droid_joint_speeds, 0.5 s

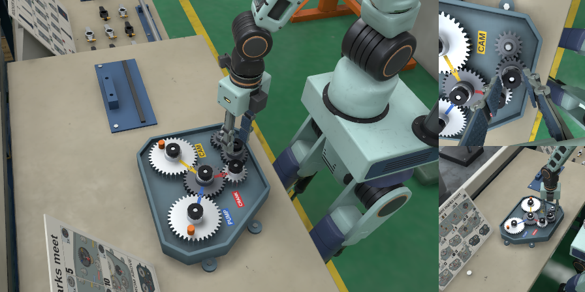R joints -12 9 -20 145 6 26 -127, 299 -32 101, 0 0 -100, -91 -41 1, 40. Torso joints 405. Base. Camera 605 551 828, -27 -60 -75, -94 34 7

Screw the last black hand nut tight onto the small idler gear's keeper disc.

[0.00, 0.00, 0.00, 0.00, 0.00, 0.00, 0.00, 0.88, 0.000, 0.000, 0.000, 0.000]
